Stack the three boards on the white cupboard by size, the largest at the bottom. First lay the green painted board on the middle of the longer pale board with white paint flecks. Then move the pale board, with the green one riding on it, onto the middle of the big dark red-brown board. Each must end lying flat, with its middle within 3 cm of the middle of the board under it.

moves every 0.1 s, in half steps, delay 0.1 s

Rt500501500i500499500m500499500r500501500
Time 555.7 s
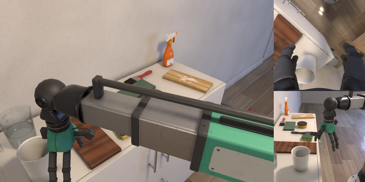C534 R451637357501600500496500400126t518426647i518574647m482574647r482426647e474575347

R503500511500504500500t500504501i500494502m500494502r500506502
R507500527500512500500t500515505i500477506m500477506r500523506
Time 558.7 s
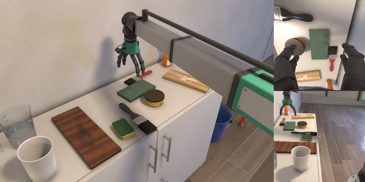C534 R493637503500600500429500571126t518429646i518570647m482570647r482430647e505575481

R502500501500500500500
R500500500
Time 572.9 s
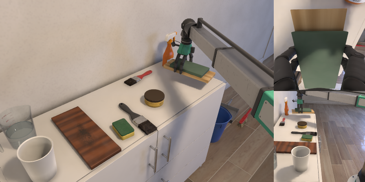C534 R569655543500600500559500581103t518441648i518560647m482560647r482441647e573593518

hold
R487500490
R472500477498502499500
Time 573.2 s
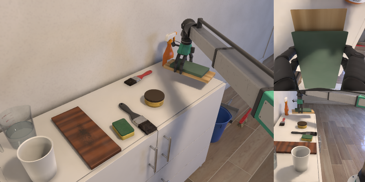C534 R568655543500600500559500581103t518441648i518560647m482560647r482441647e572593517

R455498462
R441498450499502497500
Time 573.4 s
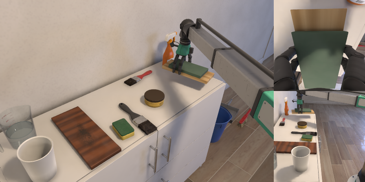C534 R565655540500600500559500580103t518441648i518560647m482560647r482441647e568593514

R427498439499504497500
R423500434498504499500
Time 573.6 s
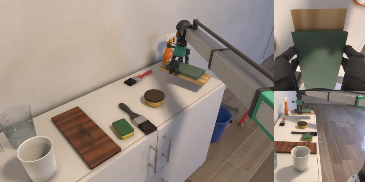C534 R559655535500600500560500580103t518441648i518560647m482560647r482441647e564593511

R421500433498504499500
R419500432498504499500
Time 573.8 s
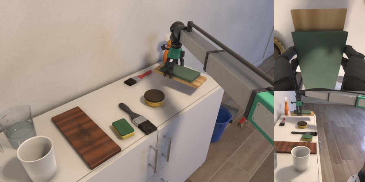C534 R551655528500600500561500579103t518441648i518560647m482560647r482441647e557593504

R419498432498504499500
R419498432500504500500
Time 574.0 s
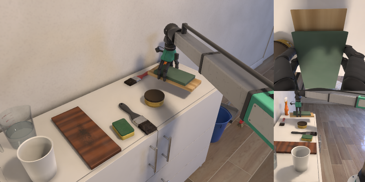C534 R542655521501600499562500578103t518441648i518560647m482560647r482441647e549593497

R419498432500504500500
R419498432
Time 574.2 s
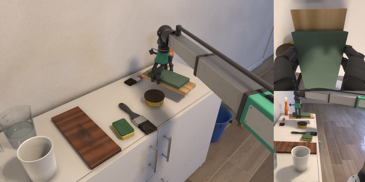C534 R533655513500600500564500577103t518441648i518560647m482560647r482441647e541593490

R421500433498504499500
R421500433
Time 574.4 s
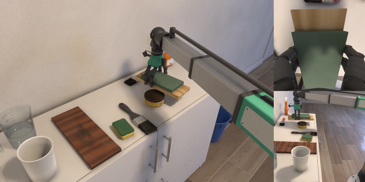C534 R524655506500600500565500576103t518441648i518560647m482560647r482441647e533593482

R419500432498504499500
R421500433
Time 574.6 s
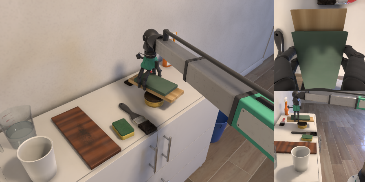C534 R515655498501600500566500575103t518441648i518560647m482560647r482441647e525593476

R419500432497504501500
R419498432497504501500
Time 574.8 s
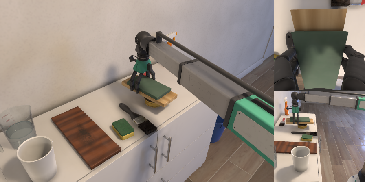C534 R506655491501600500567500574103t518441648i518560647m482560647r482441647e517593469

R419498432498504499500
R420498430
